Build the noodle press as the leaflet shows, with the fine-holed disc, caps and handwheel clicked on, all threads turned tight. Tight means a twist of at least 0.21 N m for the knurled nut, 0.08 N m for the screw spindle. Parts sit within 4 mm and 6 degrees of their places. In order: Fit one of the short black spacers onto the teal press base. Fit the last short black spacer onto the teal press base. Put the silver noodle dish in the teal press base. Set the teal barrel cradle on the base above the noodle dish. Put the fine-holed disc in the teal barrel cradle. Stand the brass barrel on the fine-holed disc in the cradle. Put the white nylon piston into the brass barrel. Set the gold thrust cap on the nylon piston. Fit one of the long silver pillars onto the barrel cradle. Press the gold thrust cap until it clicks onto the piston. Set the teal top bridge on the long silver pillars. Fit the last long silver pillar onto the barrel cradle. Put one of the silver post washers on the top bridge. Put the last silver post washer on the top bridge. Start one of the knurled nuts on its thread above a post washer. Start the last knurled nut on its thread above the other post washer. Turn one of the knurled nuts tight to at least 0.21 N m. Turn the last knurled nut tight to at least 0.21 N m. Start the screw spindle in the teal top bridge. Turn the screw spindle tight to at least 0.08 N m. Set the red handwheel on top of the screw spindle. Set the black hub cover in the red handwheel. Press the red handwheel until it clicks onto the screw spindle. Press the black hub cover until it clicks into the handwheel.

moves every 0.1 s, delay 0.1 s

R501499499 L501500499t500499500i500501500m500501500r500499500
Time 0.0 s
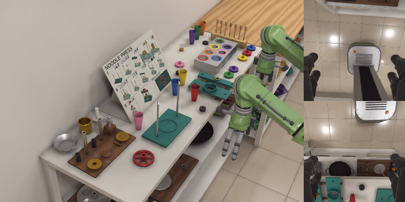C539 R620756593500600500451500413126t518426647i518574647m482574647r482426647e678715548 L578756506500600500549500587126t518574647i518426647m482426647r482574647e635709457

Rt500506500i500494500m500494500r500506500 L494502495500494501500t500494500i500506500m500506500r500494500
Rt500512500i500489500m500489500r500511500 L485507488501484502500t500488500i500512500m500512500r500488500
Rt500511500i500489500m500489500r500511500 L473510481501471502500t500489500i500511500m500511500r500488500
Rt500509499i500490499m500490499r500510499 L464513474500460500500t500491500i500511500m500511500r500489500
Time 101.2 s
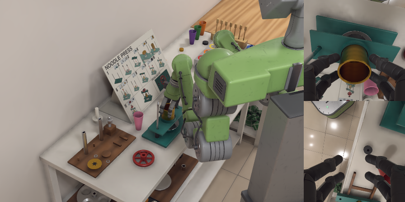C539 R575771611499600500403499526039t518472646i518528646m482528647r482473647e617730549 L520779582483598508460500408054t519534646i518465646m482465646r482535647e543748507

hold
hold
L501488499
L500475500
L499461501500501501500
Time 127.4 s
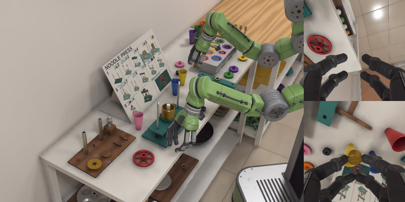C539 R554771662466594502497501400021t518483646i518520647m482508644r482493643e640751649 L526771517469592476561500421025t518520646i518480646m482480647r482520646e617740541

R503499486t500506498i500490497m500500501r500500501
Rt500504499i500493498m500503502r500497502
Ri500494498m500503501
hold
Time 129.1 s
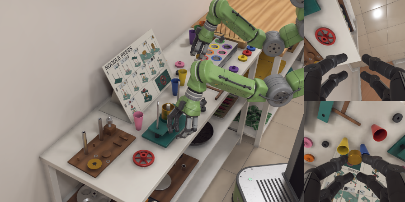C539 R555754657466594501497500400022t518482647i518520647m482511645r482491645e642734648 L526754517469592476561500421025t518520646i518480646m482480647r482520646e617722541

hold
hold
hold
B501503497
B504509492
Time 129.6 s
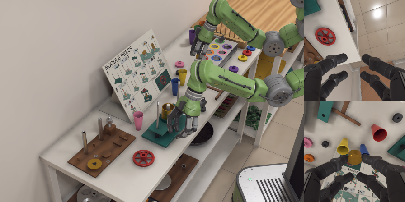C539 R555754657466594501497500400022t518482647i518520647m482511645r482491645e642734648 L526754517469592476561500421025t518520646i518480646m482480647r482520646e617723541

B507518484
B510526477
B514534470
B517541465
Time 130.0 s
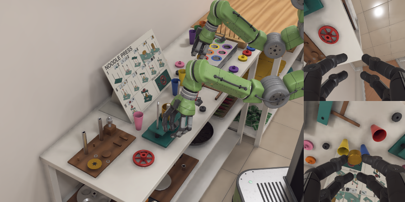C539 R556754656466594503492500400022t518482647i518520647m482511645r482491645e643734643 L519754518468592477557500418025t518520646i518480646m482480647r482520646e613723537

B520547459
B522552454
B525557449
B526561446
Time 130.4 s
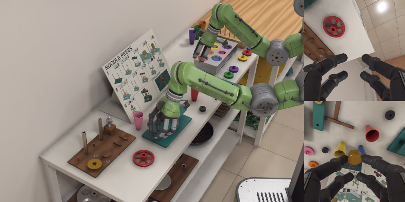C539 R557754650467594507480500402022t518482647i518520647m482511645r482491645e642734628 L504754517465592482547500412025t518520646i518480646m482480647r482520646e601722526

B528564443
B529565441
B530566440
B529566441
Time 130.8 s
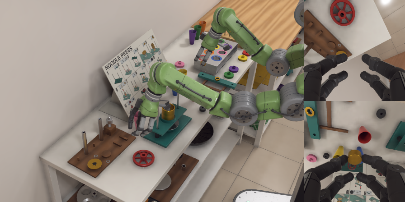C539 R559754643468594513463500407022t518482647i518520647m482511645r482491645e639734607 L484754521463592488531500405025t518520646i518480646m482480647r482520646e581722514

B529565442
R501499500 B527562444
B526560446
B524556450
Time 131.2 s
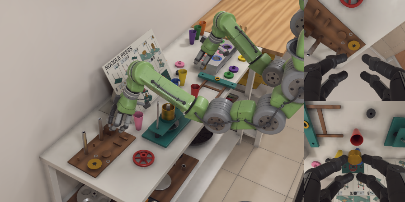C539 R559754635471594518448500414022t518482647i518520647m482511645r482491645e631734587 L465754527462592494515500401025t518520646i518480646m482480647r482520646e559722504

B522551455
B519545460
B516539466
B513532471
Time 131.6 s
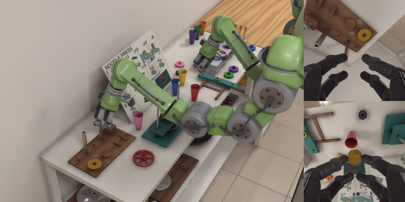C539 R558754629474594521438500422022t518482647i518520647m482511645r482491645e624734571 L451755534461592499502500400025t518520646i518480646m482480647r482520646e541723500

B510524478
B507516485
B503508493
hold
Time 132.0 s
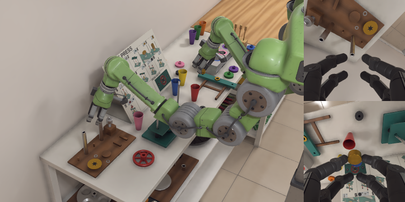C539 R557754627475594523433500425022t518482647i518520647m482511645r482491645e619734564 L445754539461592502496500400025t518520646i518480646m482480647r482520646e531723498

hold
hold
hold
hold
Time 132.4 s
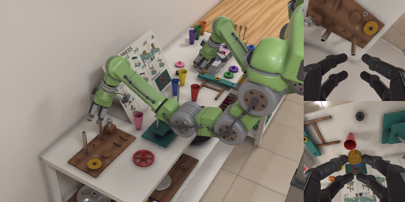C539 R558754628475594523433500425022t518482647i518520647m482511645r482491645e619734564 L446754539461592501496500400025t518520646i518480646m482480647r482520646e531723498

R492496491 L493507500t500502500i500499500m500498500r500502500
R485491484 L487514502t500503500i500497500m500497500r500503500
R475487475 L482522503r500503500
R468485468 L482527503
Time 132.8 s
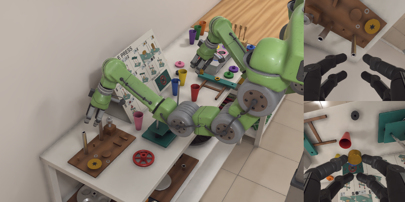C539 R553752624475594523433500425022t518482647i518520647m482511645r482491645e618733564 L442758540461592501496500400029t518522646i518478646m482478647r482522646e529722499

R463484463501500501500 L487526502
R462484461501501501500 L493521501
R461487460500502501500 L498511500
R461492459500502500500 L501503499
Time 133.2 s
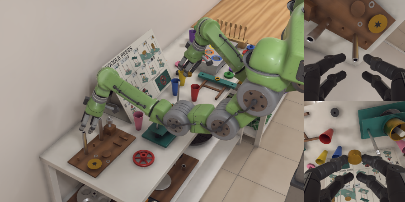C539 R538746609475594525432501426022t518482647i518520647m482511645r482491645e612729562 L437769541462592501497500400031t518523646i518477646m482477647r482523647e526722500

R462502459500502500500
R464510461e478502493 Le499498500
R470519468499501501500t500506498i500492498m500499500r500501499
R478526475i500491497m500498499r500502498
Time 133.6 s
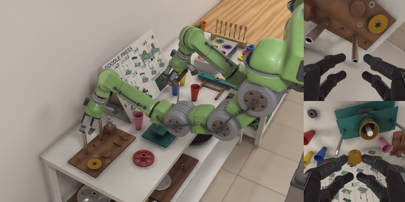C539 R522748592476594525430502428022t518482647i518520647m482511645r482491645e603726559 L437769541461592501496500400031t518523646i518477646m482477647r482523647e526722500

R486533483t500507497i500490497m500497499r500503498
R493534490t500508497i500489497m500496499r500503499
R498527496m500497499
R501518499i500488496
